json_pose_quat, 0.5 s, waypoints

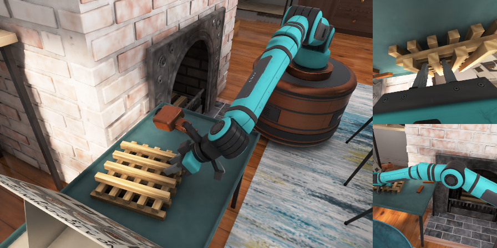R 997 -669 509, -15 -69 -71, 98 -21 0, 34. Base. Camera 1556 -581 1100, -80 -6 -60, -11 99 3
{"arm": {"position": [0.997, -0.669, 0.509], "rotation": [0.238, 0.718, 0.583, -0.297], "gripper": 0.034}, "base": [0.000, 0.000, 0.000]}

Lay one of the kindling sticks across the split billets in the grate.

{"arm": {"position": [0.998, -0.669, 0.508], "rotation": [0.243, 0.718, 0.581, -0.297], "gripper": 0.006}}
